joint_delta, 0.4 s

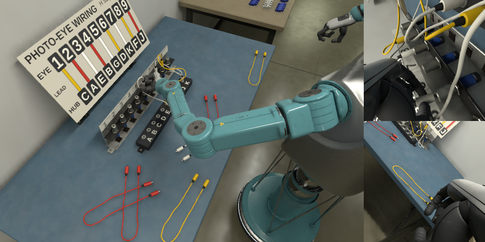R joints 51 90 -48 125 97 -51 -14, 387 -321 192, 0 0 -100, 70 72 0, 14, tips 17 26 106, 17 67 108, 6 44 74. L joints 53 63 -64 82 -2 -26 9, 633 503 123, 59 69 -42, -76 65 0, 0, tips 15 -36 105, 19 -57 108, 6 -45 62. Torso joints 350. Base. Camera -135 737 909, 52 -29 -80, -50 -87 0

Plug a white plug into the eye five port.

R501497501501497497504499t500500500i500499500m500500499 L485500505493486508510499t506480488i504520486m500500500 B500500500
